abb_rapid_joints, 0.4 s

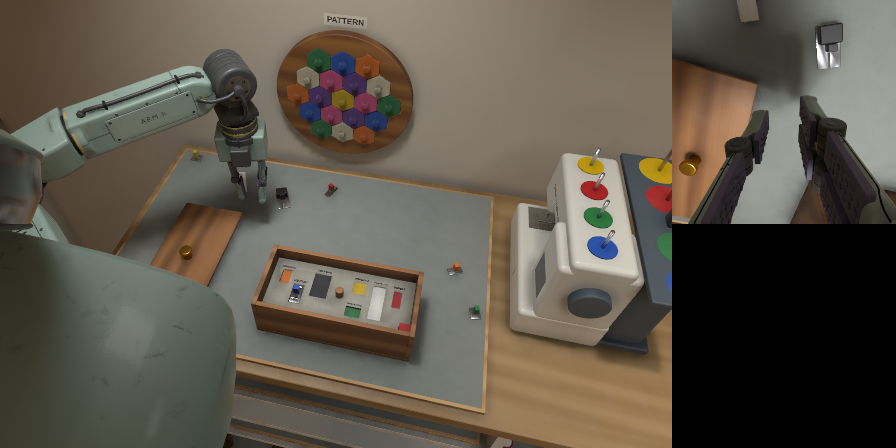R joints -60 97 82 108 -99 -95 115, 694 41 103, 0 -1 -100, 28 -96 1, 26. Torso joints 606. Base. Camera 70 -277 788, 64 15 -76, 23 -97 0
MoveAbsJ [-60.0,96.7,82.2,108.4,-99.3,-95.0,114.5], vmax, fine, tool0;
g_MoveTo 26.1;
Set_torso [605.5];
Set_base [0.0,0.0,0.0];

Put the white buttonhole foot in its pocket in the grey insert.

MoveAbsJ [-56.2,95.6,85.9,92.1,-95.7,-93.5,121.7], vmax, fine, tool0;
Set_torso [601.1];
Set_base [-0.1,-0.1,0.0];
